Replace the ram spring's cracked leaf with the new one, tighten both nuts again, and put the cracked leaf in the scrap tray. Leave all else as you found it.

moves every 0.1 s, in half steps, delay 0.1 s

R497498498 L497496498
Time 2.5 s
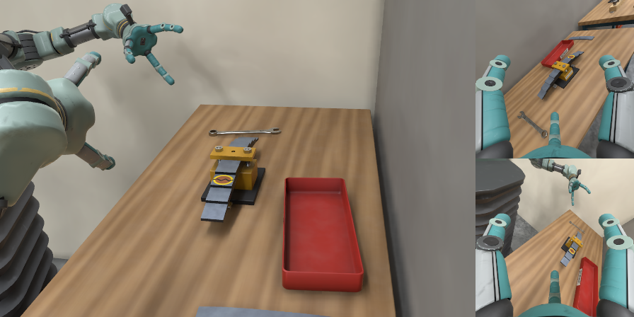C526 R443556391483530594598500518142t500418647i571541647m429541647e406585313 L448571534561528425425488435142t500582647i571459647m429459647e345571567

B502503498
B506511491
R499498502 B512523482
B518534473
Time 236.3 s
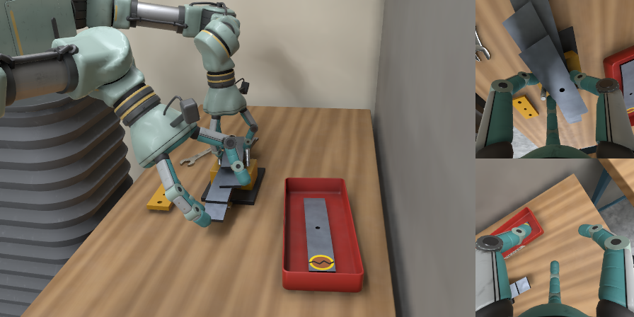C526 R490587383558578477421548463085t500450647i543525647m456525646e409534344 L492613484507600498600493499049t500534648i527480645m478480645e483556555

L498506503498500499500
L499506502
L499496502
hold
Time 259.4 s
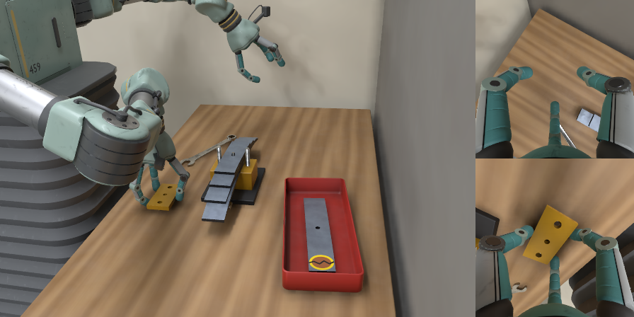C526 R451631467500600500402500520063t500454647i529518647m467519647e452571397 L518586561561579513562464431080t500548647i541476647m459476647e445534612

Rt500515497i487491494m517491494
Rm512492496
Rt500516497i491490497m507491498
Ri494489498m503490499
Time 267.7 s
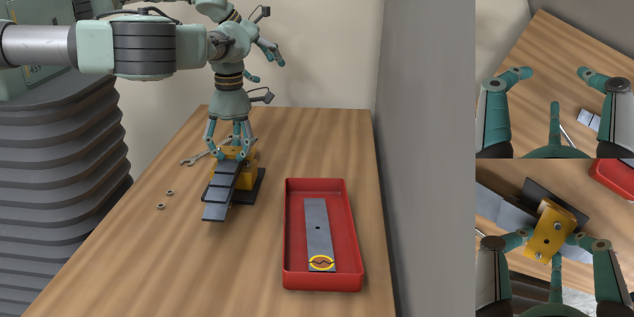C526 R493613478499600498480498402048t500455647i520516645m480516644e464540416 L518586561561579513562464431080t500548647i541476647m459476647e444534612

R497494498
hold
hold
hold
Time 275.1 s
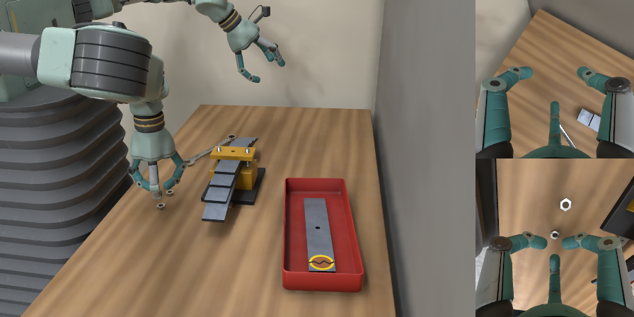C526 R453626459500600501592501460027t500478632i518510632m482511632e458540394 L518586561561579513562464431080t500548647i541476647m459476647e444535612

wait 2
R497504501500486500500
R497510501500470500500m499500500
R497520501499448497500
R498526499499434497500
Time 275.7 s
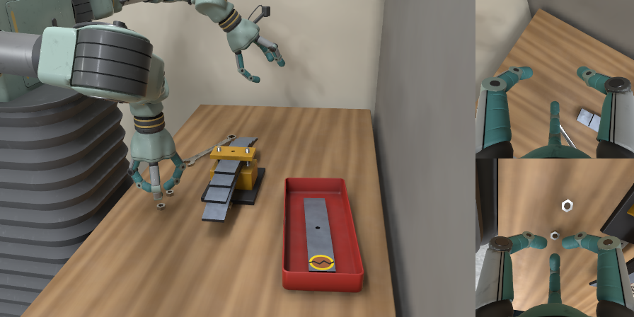C526 R453627459499600501594501467026t500478633i519510633m482510633e458540394 L518586561561579513562464431080t500548647i541476647m459476647e444535612

R498530499499436497500
R498528499500448500500
R497522501500470500500
R497516498
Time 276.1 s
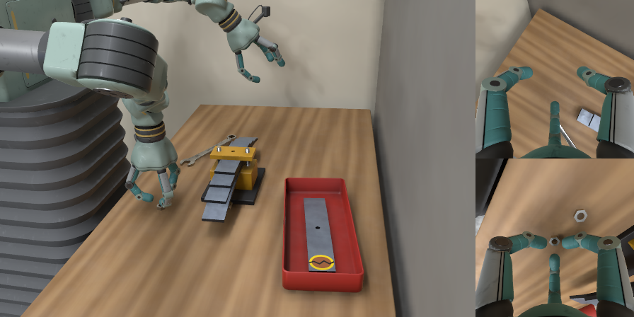C526 R453632459500600500600500503027t500478633i519510633m481510633e459540398 L518586561560579513562464431080t500548647i541476647m459476647e444535612

hold
R497502498
hold
hold
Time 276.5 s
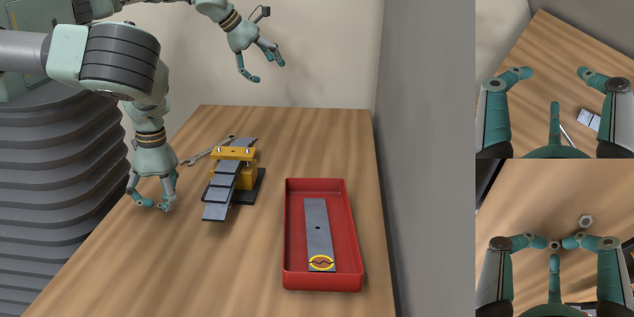C526 R453634459500600500600500509027t500478633i519510633m481510633e460541398 L518586561561579513562464431080t500548647i541476647m459476647e444535612

hold
R497502498
R497506498
R497510498
R498510499
R498508499
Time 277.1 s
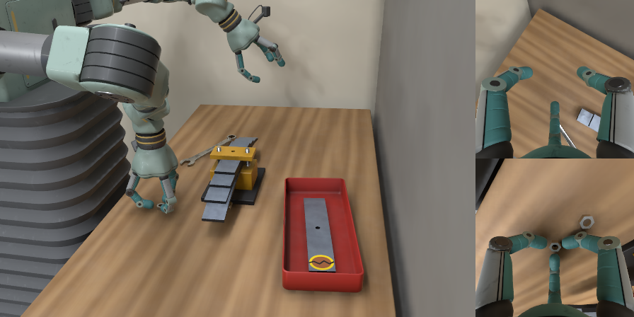C526 R453636459500600500600500508027t500478633i519510633m481510633e460542398 L518586561561579513562464431080t500548647i541476647m459476647e444535612

R498508499
R498498499
hold
hold
hold
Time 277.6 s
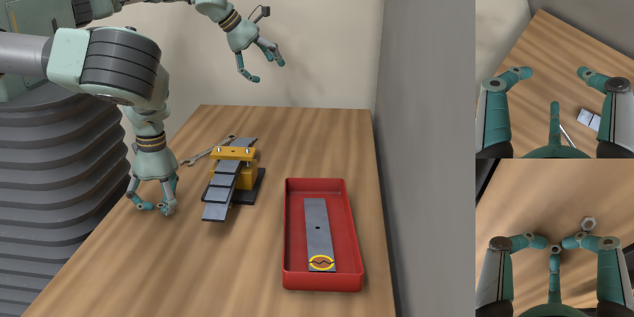C526 R453637459500600500600500509027t500479633i519510633m481510633e460542399 L518586561561578513562464431080t500548647i541476647m459476647e444535612

Rm500501500
hold
Rt500501500i499500500m501500500
Rt500505500i495498500m504497500
hold
Rt500504500i496498500m504497500
Rt500504500i496497500m504498500
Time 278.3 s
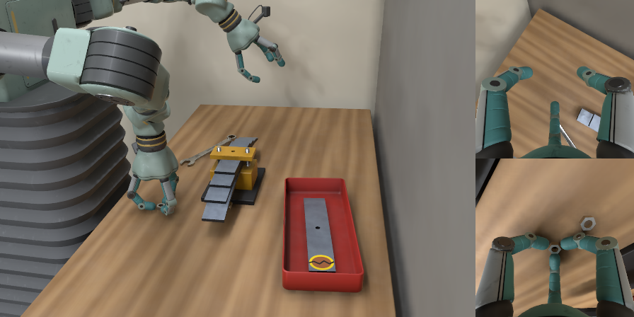C526 R453637459500600500600500509020t500482633i515509633m484509633e460542399 L518586561561579513562464431080t500548647i541476647m459476647e444535612

Rm504498500
Rt500500499i498499499m502499499
Rt500501497i496498496m504498496
Rt500504496i493496494m507496494
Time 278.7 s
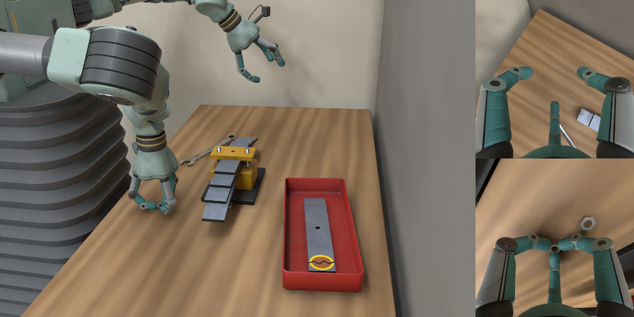C526 R453636459500600500600500509014t500485633i513508633m487507633e460542399 L518586561561579513562464431080t500548647i541476647m459476647e444535612

R498496499i494497496m506497496
R498492499t500503499
R498484499
R496480499
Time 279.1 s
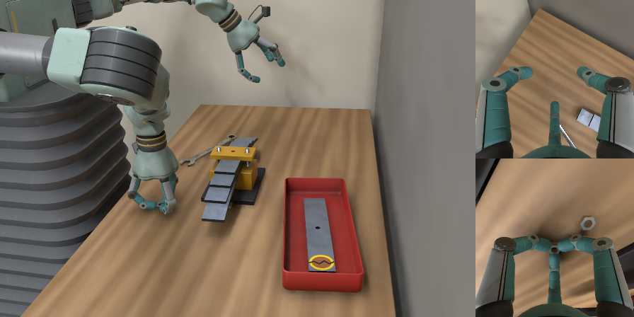C526 R453636459500600500600500508013t500485631i512507631m488507631e460542399 L518586561560579513562464431080t500548647i541476647m459476647e444535612

R496474499
R496470499
R497474498
R498482499
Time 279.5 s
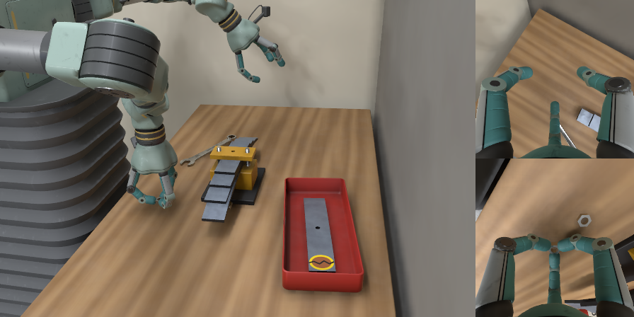C526 R453632459500600500600500508013t500485632i512507631m488507631e460539398 L518586561561579513562464431080t500548647i541476647m459476647e444535612

hold
R498496499
hold
hold
R497490498
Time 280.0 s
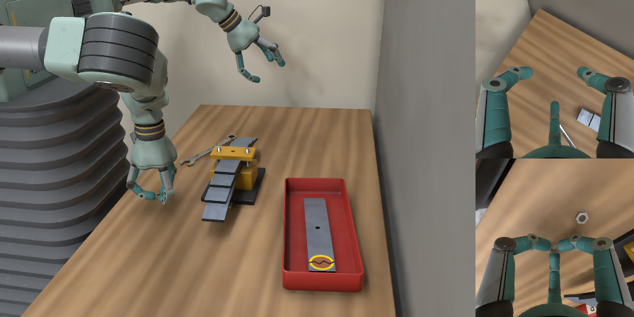C526 R453630459500600500600500509013t500485632i512507631m488507631e460538398 L518586561560579513562464431080t500548647i541476647m459476647e444535612

R497476498
R498454499
R498436499
R502420501
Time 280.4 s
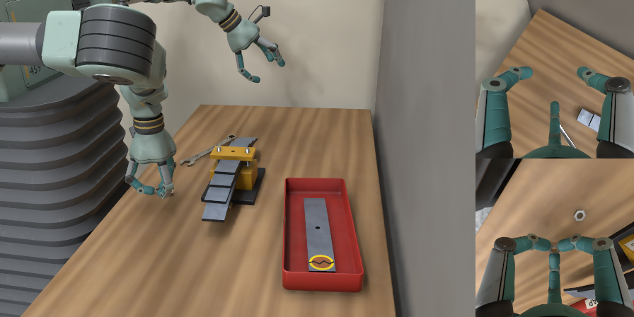C526 R453626459500600500600500508013t500485632i512507631m488507631e459535397 L518586561560579513562464431080t500548647i541476647m459476647e444535612

R506406502500498500500
R522410510
R541426517500496500500
R568452528500494500500
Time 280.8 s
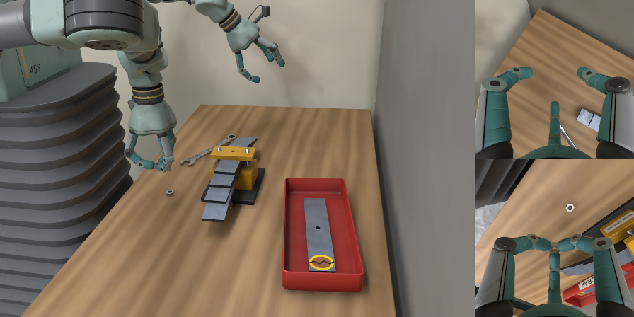C526 R456610460500600500600500509013t500485632i512507631m488507631e458523396 L518586561561578513562464431080t500548647i541476647m459476647e444535612

R587474535500490500500
R601490542500490500500
R606496546500490500500
R608498547500490500500
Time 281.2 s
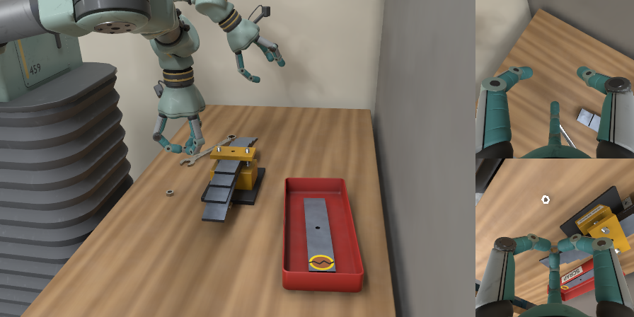C526 R472606467500600500599500515013t500485632i512507631m488507631e459519402 L518587561560579513562464431080t500548647i541476647m459476647e444535612

R609498545500488500500t500504498i495496497m505497497
R601498542501488498500
R595498538501490498500
R577500531501492498500
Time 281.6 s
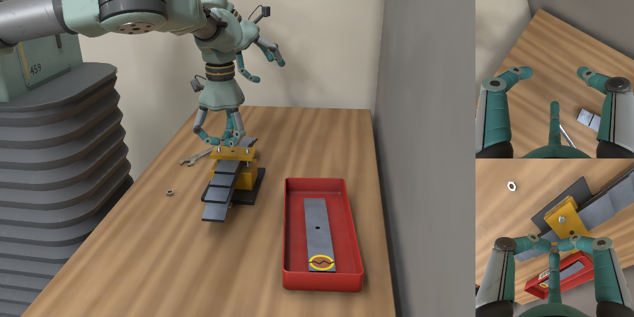C526 R491606475499600500598501521013t500485632i512506632m488506631e462521414 L518587561560579513562464431080t500548647i541476647m459476647e444535612

R558504524
R535508513501496498500
R516510505
R503508499
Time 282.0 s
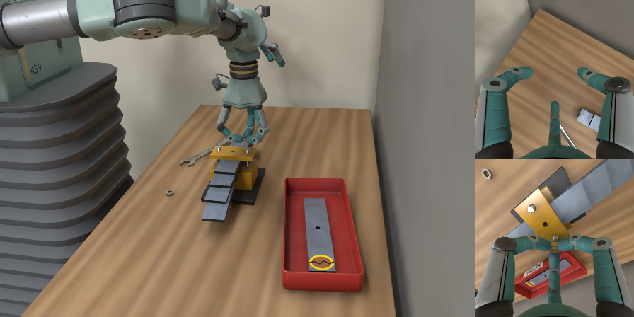C526 R501608480499600500597501525013t500485632i512506632m488506631e464525423 L518587561560579513562464431080t500548647i541476647m459476647e444535612

hold
hold
hold
R498506499498500499500
R498514499
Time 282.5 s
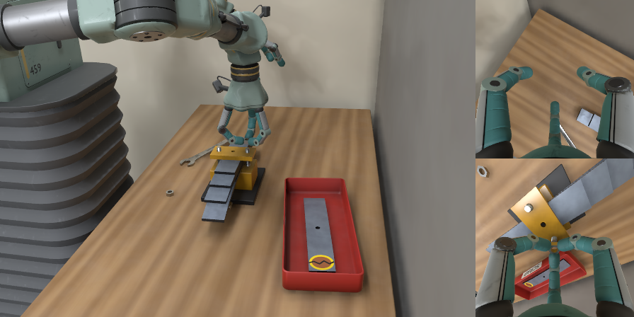C526 R502609480500600500597500525013t500485632i512506632m488506631e464526424 L518586561561578513562464431080t500548647i541476647m459476647e445535612

R498514499
R497508498
hold
hold
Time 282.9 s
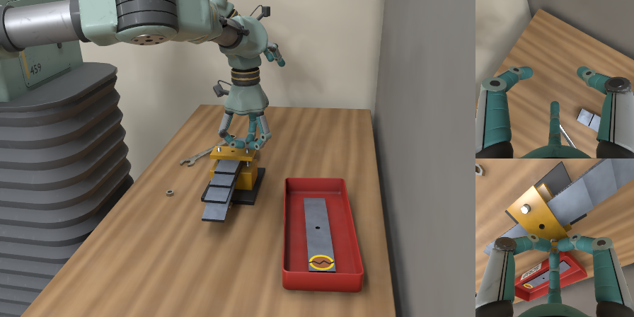C526 R502611480500600500597500525013t500485632i512506632m488506631e464528425 L518587561560579513562464431080t500548647i541476647m459476647e444535612

hold
hold
R497500501501502498500m504496498
R497502501
hold
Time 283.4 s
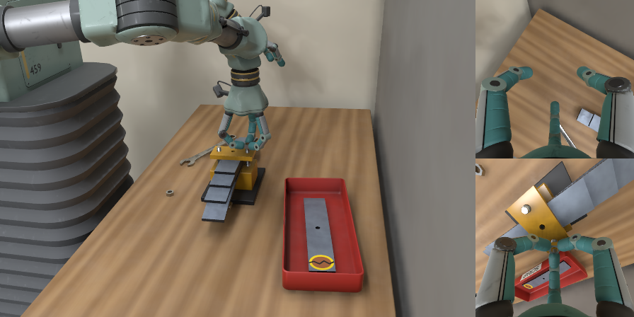C526 R502611480500600500597500525013t500485632i512506632m487506632e464528425 L518586561561579513562464431080t500548647i541476647m459476647e444535612

R497502498
R497502498
R497504498
R497504498i495497497m505497496
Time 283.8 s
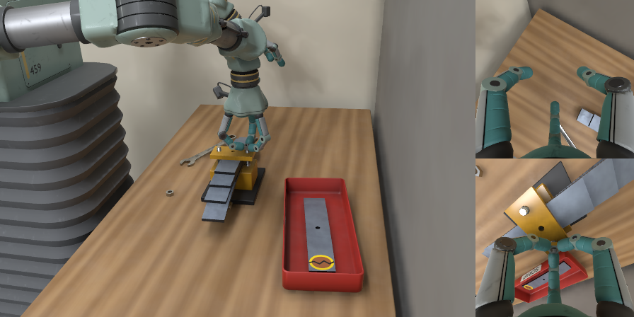C526 R502612480501600500597499524013t500485632i512506632m487506632e464528424 L518586561561579513562464431080t500548647i541476647m459476647e444535612

R498504499
R498504499
hold
R497496498
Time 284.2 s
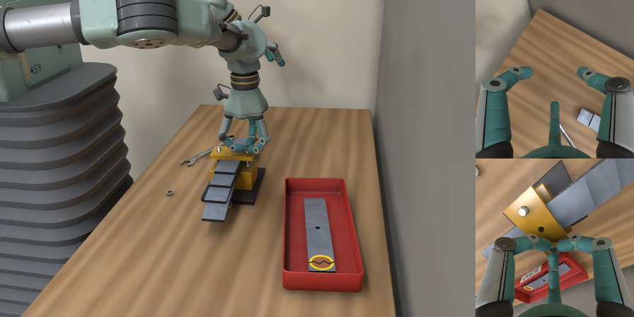C526 R502613480501600500597499524012t500485632i512506631m487505631e464529424 L518586561561578513562464431080t500548647i541476647m459476647e445535612

hold
hold
R498498499
hold
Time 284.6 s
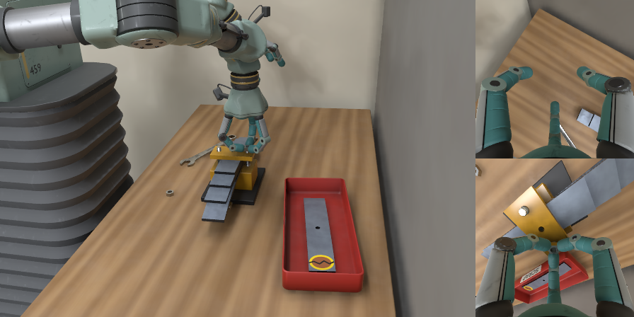C526 R502613480500600500597500524012t500485632i512506631m487506631e464529424 L518587561560579513562464431080t500548647i541476647m459476647e445535612

hold
R498498499500542500500
R498498499500586500500
R497498501500618500500
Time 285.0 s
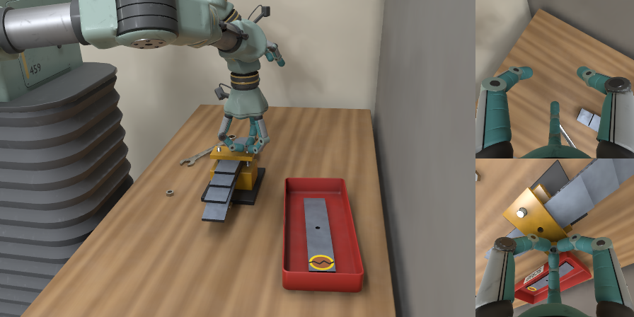C526 R502613480500600500599500512012t500485632i512506631m487506631e464529425 L518586561561578513562464431080t500548647i541476647m459476647e445535612

R497498501500624500500
R497498501500626500500
R497498501500626500500
R497498501500626500500
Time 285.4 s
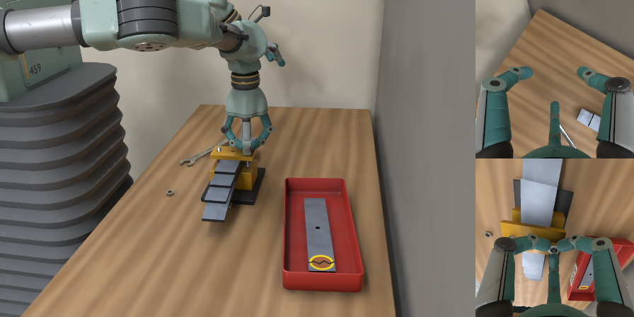C526 R502613480500600499580500440013t500485632i511506631m487506631e464530424 L518586561561578513562464431080t500548647i541476647m459476647e445535612

R497498501500626500500
R497498501500626500500
R497498501500626500500
R497498501500624500500
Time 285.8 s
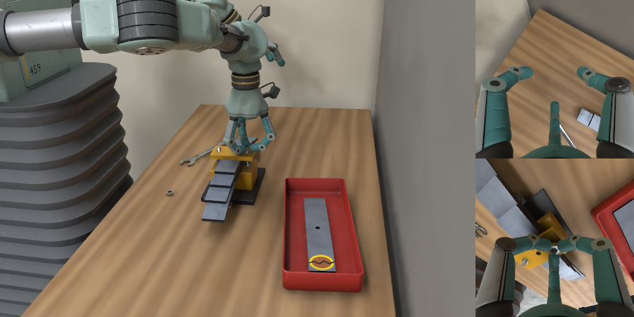C526 R502613479499600499516500401012t500485631i511507631m486506632e465531424 L518586561561578513562464431080t500548647i541476647m459476647e444535612

R497498501500624500500
R497498501500626500500
R499498502498626499500e500522500
R499498502498626499500i496496497m506496497
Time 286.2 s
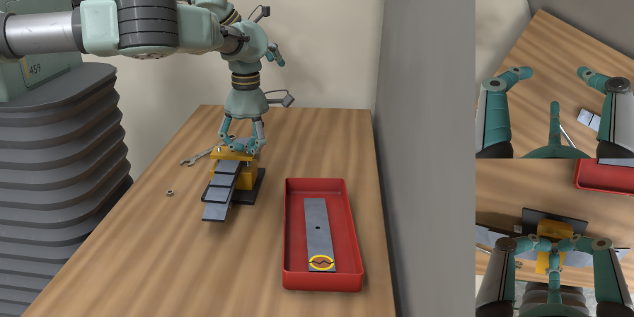C526 R502613479499600500443499418013t500486631i512507632m487507632e465533423 L518586561561578513562464431080t500548647i541476647m459476647e444535612

R499498502500626500500
R497498501501626498500
R500498500501626498500t500502498
R500498500500626500500i494496496
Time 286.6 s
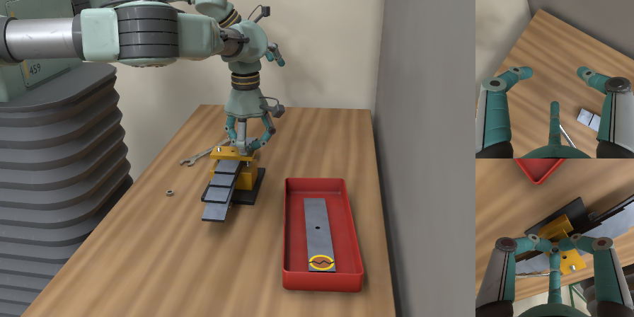C526 R502613480500600500402500481013t500486631i513507632m488507632e465536422 L518586561561578513562464431080t500548647i541476647m459476647e444535612

R500498500500626500500
R500498500500626500500
R498498499500624500500m504496497
R498498499500626500500i493497496
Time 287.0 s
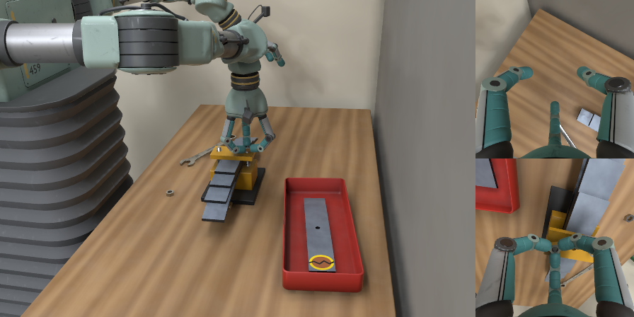C526 R502613480500600500416499555013t500485631i514506632m489507631e465539421 L518586561561578513562464431080t500548647i541476647m459476647e444535612

R498498499500626500500
R498498499500626500500i493498496
R498498499500626500500
R498498499500626500500
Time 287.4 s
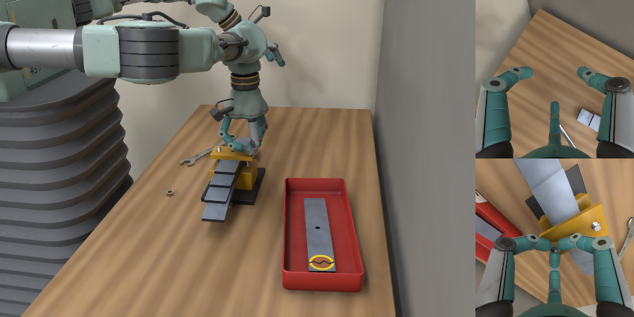C526 R502613480500600501478499598013t500485631i513506632m488506631e464542420 L518586561560579513562464431080t500548647i541476647m459476647e444535612

R498496499500618500500
R498498499500582500500
R498498499500542500500
hold
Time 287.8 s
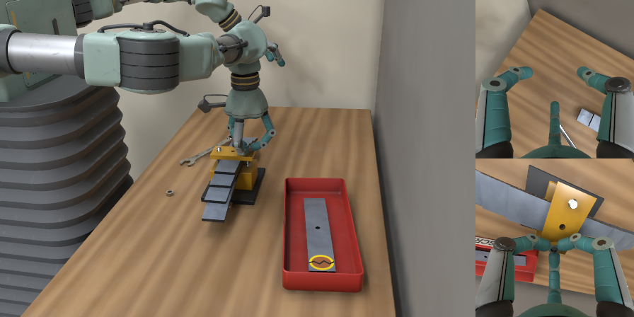C526 R502613480500600500540500592013t500484631i513506631m488506631e464546420 L518586561561579513562464431080t500548647i541476647m459476647e445535612

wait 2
Rt500503499i495499498m503498498
Rt500501499i498499499m501499499
Rt500499500i501500500m499500500
Rt500498500i502501500m498501500
Rt500497500i503502500m497502500
hold
Ri501501500
